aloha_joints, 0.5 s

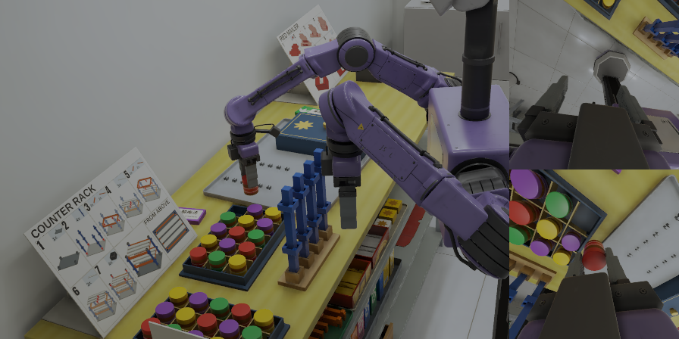R joints 132 -6 1 72 23 -71 -3, 606 -196 122, -1 -1 -100, 45 -89 0, 41. L joints 169 71 52 120 6 -145 105, 332 302 347, 0 0 -100, -1 -100 0, 94. Torso joints 740. Base. Camera 327 1344 1035, 15 -86 -49, -99 -11 -11
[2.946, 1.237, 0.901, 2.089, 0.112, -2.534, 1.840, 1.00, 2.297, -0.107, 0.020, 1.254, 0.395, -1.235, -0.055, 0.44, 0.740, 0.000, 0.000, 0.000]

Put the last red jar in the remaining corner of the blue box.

[2.947, 1.237, 0.900, 2.089, 0.113, -2.535, 1.840, 1.00, 2.127, -0.149, 0.038, 0.960, 0.431, -1.374, 0.057, 0.34, 0.740, 0.000, 0.000, 0.000]
